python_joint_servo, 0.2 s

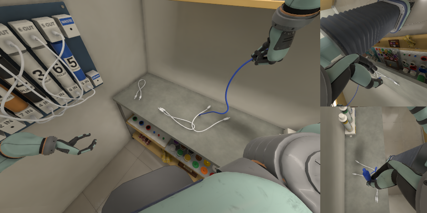R joints 107 114 -67 126 -131 147 -11, 296 -431 1339, 70 -33 -63, -67 1 -74, 0, tips 13 34 105, 14 45 106, 6 38 53. L joints 25 74 -40 114 -73 60 -8, 380 196 1023, 59 -71 -39, 79 42 44, 25, tips 13 -20 105, 18 -58 105, 4 -59 105. Torso joints 364. Base. Head -20 48. Camera 79 -27 1492, 61 -23 -76, -34 -94 1
right.servo_j([1.861, 1.990, -1.177, 2.193, -2.278, 2.565, -0.191])
right.gripper.move(0.000)
right.move_thumb(0.013, 0.034, 0.105)
right.move_index(0.014, 0.045, 0.106)
right.move_middle(0.006, 0.038, 0.053)
left.servo_j([0.432, 1.288, -0.706, 1.982, -1.281, 1.050, -0.141])
left.gripper.move(0.025)
left.move_thumb(0.013, -0.020, 0.105)
left.move_index(0.018, -0.058, 0.105)
left.move_middle(0.004, -0.059, 0.105)
torso.move(0.364)
base.move(0.000, 0.000, 0.000)
head.move(-0.350, 0.836)

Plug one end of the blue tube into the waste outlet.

right.servo_j([1.862, 1.987, -1.174, 2.190, -2.281, 2.567, -0.191])
right.move_thumb(0.016, 0.062, 0.091)
right.move_index(0.020, 0.015, 0.090)
right.move_middle(0.006, 0.038, 0.052)
left.move_thumb(0.012, -0.020, 0.104)
left.move_index(0.018, -0.058, 0.104)
